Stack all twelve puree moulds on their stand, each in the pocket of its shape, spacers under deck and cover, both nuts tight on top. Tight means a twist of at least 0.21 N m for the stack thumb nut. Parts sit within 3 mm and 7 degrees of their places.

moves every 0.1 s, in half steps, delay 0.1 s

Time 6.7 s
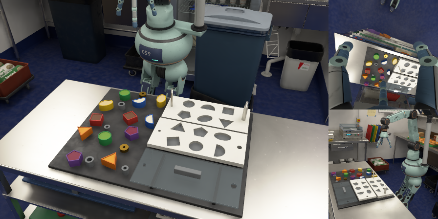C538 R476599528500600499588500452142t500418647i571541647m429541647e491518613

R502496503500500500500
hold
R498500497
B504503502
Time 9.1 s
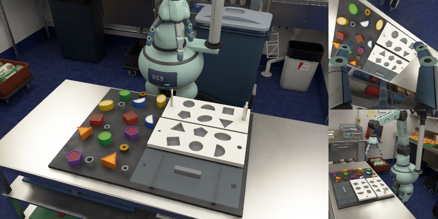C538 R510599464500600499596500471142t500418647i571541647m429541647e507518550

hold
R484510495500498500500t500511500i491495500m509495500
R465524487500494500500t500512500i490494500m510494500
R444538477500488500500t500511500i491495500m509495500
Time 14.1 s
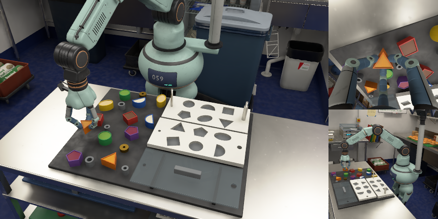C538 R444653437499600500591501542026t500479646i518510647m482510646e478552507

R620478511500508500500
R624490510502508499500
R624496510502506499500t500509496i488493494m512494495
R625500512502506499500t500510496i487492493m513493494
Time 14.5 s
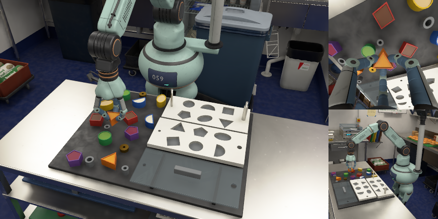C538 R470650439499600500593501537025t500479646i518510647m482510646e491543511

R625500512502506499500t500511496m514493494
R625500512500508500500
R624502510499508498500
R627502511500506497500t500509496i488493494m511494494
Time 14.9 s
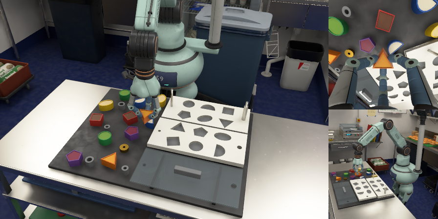C538 R494650441499600500594501533025t500479646i518510646m483510646e503538514

R625502512502506499500t500510496i487492494m513493494
R624500510500506500500t500509496i488493494m511494494
R626500509499506498500t500510496i487492494m512493494
R624504510500508497500t500511495i486491493m513492493
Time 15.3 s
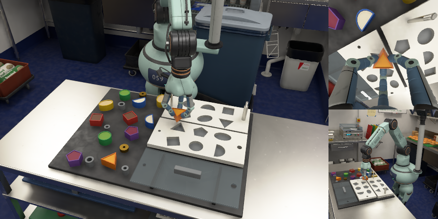C538 R525650444499600500596501528025t500479646i518510647m483510646e515538514

R623508512502508499500t500509496i488493494m511494495
R616510509502506499500t500510495i487492493m512493494
R600516509499504498500i486491493m513493494
R578520506499504498500t500509496i488493494m511494495
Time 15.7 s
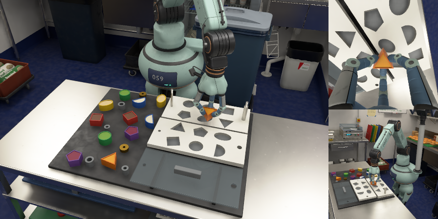C538 R550653446499600500597501523025t500479646i518510647m483510646e526540513

R549522505t500510496i487492493m512493494
R524520502t500507497i491494495m509495496
R510514500
hold
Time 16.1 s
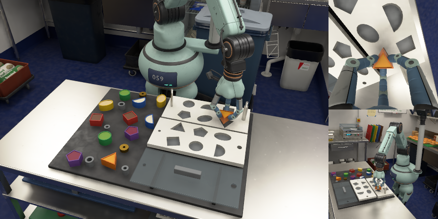C538 R557657447500600500598500522025t500479646i518510646m483510646e530543512

hold
R498500501
hold
hold
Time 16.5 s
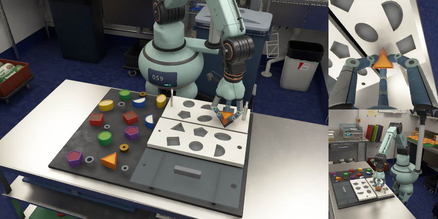C538 R557657447500600500598500522025t500479646i518510646m483510646e530543512

R502506496
R505510494497502500500
R504508495
R502506499
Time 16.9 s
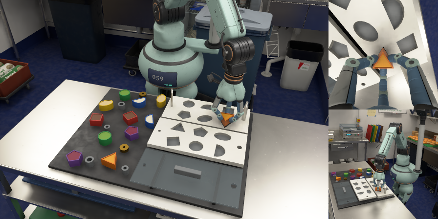C538 R558658446500600499598500521025t500479646i518510646m483510646e531544511

R500504500
R500504500
R500508500
R500510500
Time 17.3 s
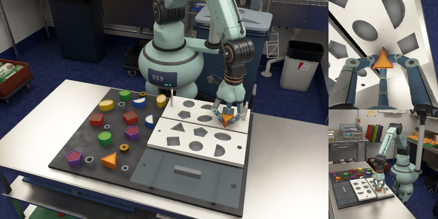C538 R558660446500600499598500521025t500479646i518510646m483510646e531545510

R500512500
R500510500
R500506500
hold
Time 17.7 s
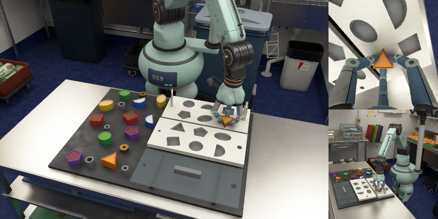C538 R558662446500600499598500521025t500479646i518510646m483510646e531546510

hold
R500502500500502500500t500504498i495497498m504497498
R500500500500504500500t500499500i500500501m501500500
R500498500501504502500t500498500i502501500m498501500
R500496500501504502500t500496500i503502500m496502500
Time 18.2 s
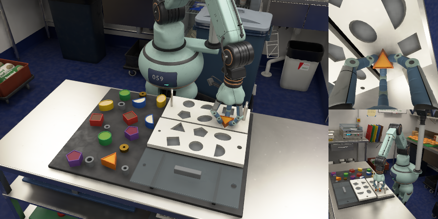C538 R558662446500600499598500519028t500477646i520511647m482510647e531546510

R500486500500504500500t500490500i509506499m489506500
R497474500t500487500i512508500m487508500
R475468497500502500500i510506500m490506500
R450466493500504500500t500495500
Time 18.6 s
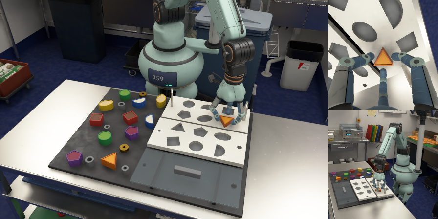C538 R556657446500600499599500517053t500465646i530517647m470517647e530543511

R421476490500506500500i502501500
R401486486500508500500
R391496486500508500500
R388500485500508500500
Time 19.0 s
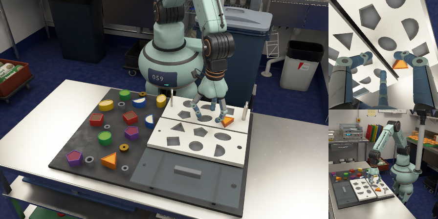C538 R533653443500600499599500511057t500464646i532518647m469518647e520540512

R388504485501510502500
R391504486501510502500
R391506486500508500500
R391506486500508500500
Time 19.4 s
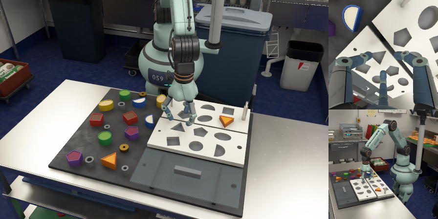C538 R512654440501600500600500505057t500464646i532518647m469518647e509541511

R391506486501510502500
R391508486501510502500
R395508485498508501500
R401512486498508501500
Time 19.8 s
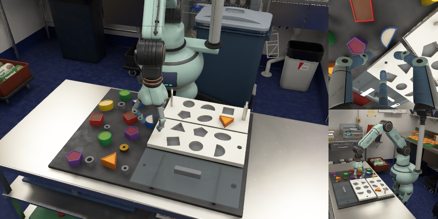C538 R488656437501600500600499498057t500464646i532518647m469518647e498544508

R423512489
R450514493501502502500
R472510496
R486508498
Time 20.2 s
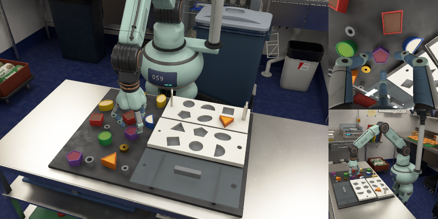C538 R475659435500600501600500496057t500464646i532518647m469518647e492548506

R494504499
hold
hold
R500514500
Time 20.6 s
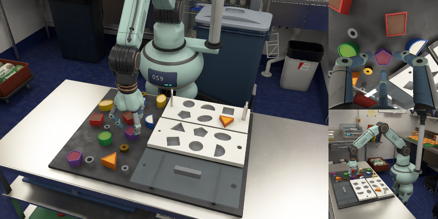C538 R474659435500600500600500496057t500464646i532518647m469518647e492548506

R499528498
R499526498500502500500
R499518498
hold
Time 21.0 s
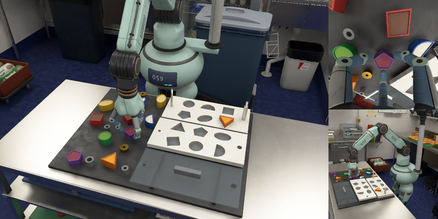C538 R474664435500600500600500495057t500464646i532518647m469518647e491551504

hold
hold
Rt500504500i496498500m504497500
hold
Rt500504500i496498500m504498500
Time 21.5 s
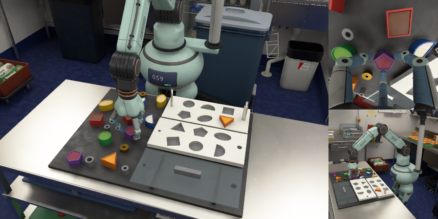C538 R474664435500600500600500495053t500465646i530517647m470517647e491551504

Rt500504500i496498500m505498500
Rt500504500i496498500m505498500
Rt500504500i496497500m504498500
Rt500504500i496497500m504497500
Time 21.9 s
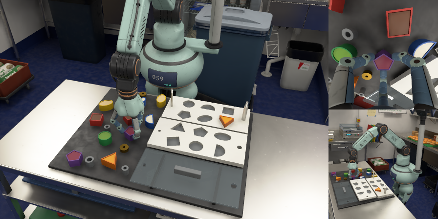C538 R474664435500600500600500495043t500470646i526515647m475515647e491551504

Rt500502499i496498498m504498498
Rt500506498i491495496m509494496
Rt500510496i486492494m514492494
R504488502m514492494
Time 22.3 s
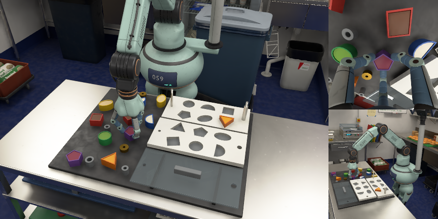C538 R474664435500600500600500495041t500471646i525514646m476514646e491551504

R508468504i487494495
R521450511
R546444523500504500500
R570450535500508500500
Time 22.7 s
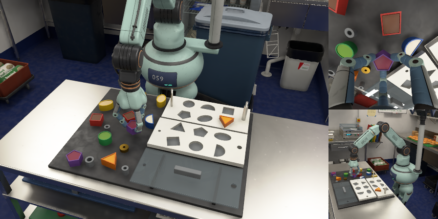C538 R479655438500600500600500494040t500472646i524514646m476513646e495544509

R586468542500508500500
R594484546502508499500
R598496548502510499500
R598504548502510499500
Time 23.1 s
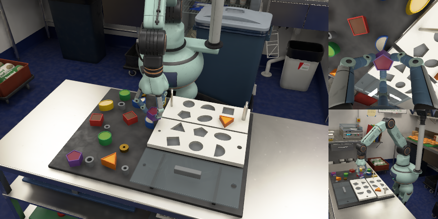C538 R502651449500600500599500486040t500472646i524514646m476513646e504535517

R595512545502510499500
R585518541502508499500
R570524535
R548526523500502500500
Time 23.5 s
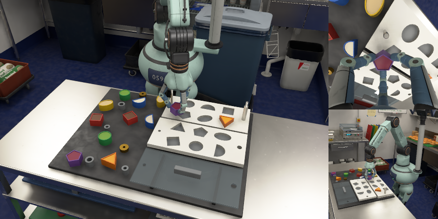C538 R519655457500600500598500481040t500472646i524514646m476513646e511533520

R524522512
R508514504
hold
R500502500
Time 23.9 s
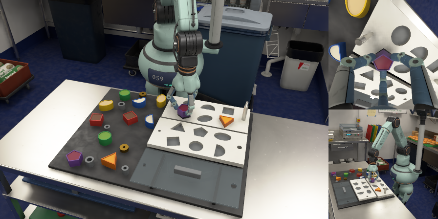C538 R521658458500600500598500481040t500472646i524514646m476513646e513534519

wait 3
R500502500
R503506500
R503506500
R500506500
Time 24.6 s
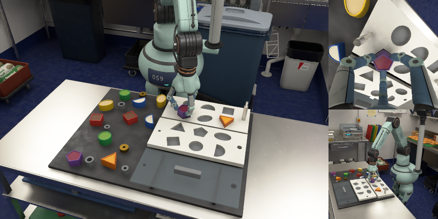C538 R522658458500600500598500481040t500472646i524514646m476513646e513534518

R500508500
R500510500
R500512500
R500512500
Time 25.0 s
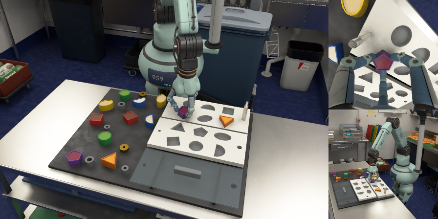C538 R522661458500600500598500481040t500472646i524514646m476513646e513535517

hold
hold
hold
R500500500500498500500t500507498i490496497m511494496
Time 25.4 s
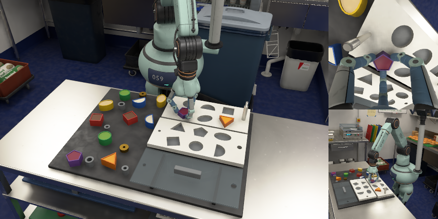C538 R522661458500600500598500481040t500472646i524514646m476513646e513536517

R500500500500496500500t500502499i497499499m504498499
R500498500500494500500t500499500i501500500m499501500
R500496500t500497500i503501500m497502500
R500486500500496500500t500495500i504502500m496502500
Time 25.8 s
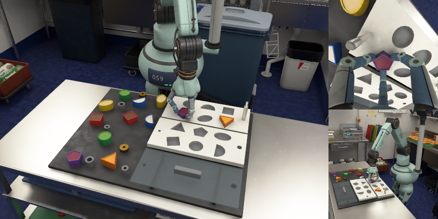C538 R522661458500600500599500484044t500470646i526514646m474515647e513535517

R496474498t500493500i506504500m494504500
R478468491t500495500m495503500
R457468480i503502500m497502500
R428476469
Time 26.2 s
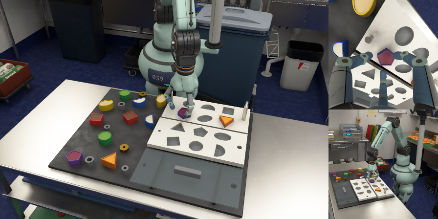C538 R515654455500600500599500485057t500464646i531518646m469518647e511533520

R404488460500498500500
R391498453
R385502450
R383506449500498500500
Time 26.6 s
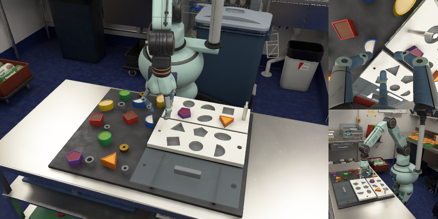C538 R491653445500600500599500486057t500463646i531518646m469518647e501538515

R381508450
R382510452498498501500
R387510451
R397512455
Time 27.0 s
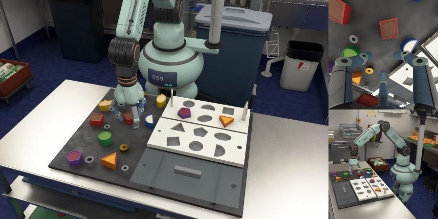C538 R468655436501600500599499488057t500463646i531518646m469518647e489548507

R412514462498498501500
R436514473
R459512483
R478510491
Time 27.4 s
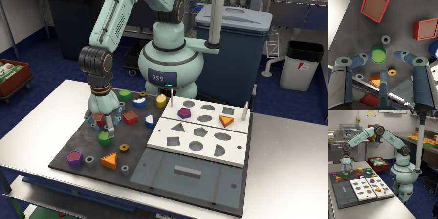C538 R453658429501600500599499489057t500463646i531518646m469518647e482557502

R491508495
R498504497
hold
hold
R500514500
